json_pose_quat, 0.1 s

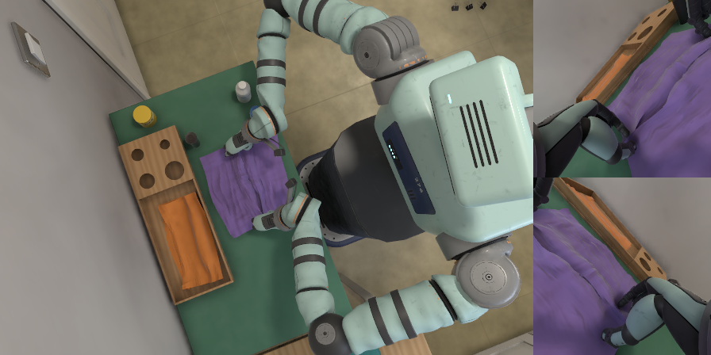R 389 -221 13, 0 0 -100, 100 -2 0, 26, tips 13 11 105, 13 62 105, 5 37 59. L 393 -12 11, -1 0 -100, -100 3 1, 2, tips 13 -25 103, 15 -44 101, 6 -37 55. Base. Camera 386 -3 1165, -4 -10 -99, -93 36 0
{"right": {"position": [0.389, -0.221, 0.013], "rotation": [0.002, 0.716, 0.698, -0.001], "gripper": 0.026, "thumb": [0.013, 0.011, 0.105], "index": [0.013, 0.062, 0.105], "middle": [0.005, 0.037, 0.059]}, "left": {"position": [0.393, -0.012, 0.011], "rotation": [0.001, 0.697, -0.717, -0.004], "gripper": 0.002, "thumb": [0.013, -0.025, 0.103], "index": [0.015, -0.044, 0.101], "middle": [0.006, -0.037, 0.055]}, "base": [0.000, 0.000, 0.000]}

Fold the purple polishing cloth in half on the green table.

{"right": {"position": [0.390, -0.222, 0.008], "rotation": [0.002, 0.716, 0.698, -0.002], "gripper": 0.000, "thumb": [0.014, 0.032, 0.101], "index": [0.015, 0.046, 0.101], "middle": [0.005, 0.037, 0.057]}, "left": {"position": [0.395, -0.012, 0.008], "rotation": [-0.002, 0.698, -0.716, -0.002], "gripper": 0.000, "thumb": [0.014, -0.039, 0.099], "index": [0.015, -0.038, 0.100], "middle": [0.006, -0.037, 0.053]}}
